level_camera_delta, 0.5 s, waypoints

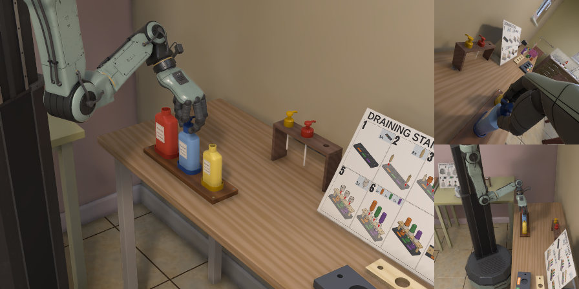R -64 823 1580, 1 100 0, 74 -1 -67, 24, tips 19 32 149, 31 75 149, 8 75 150, -13 52 68. Base. Camera 983, 1 49 87, 100 -2 0

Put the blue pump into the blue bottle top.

R500502499500500500510t500494500i500507500m500508500r500499502
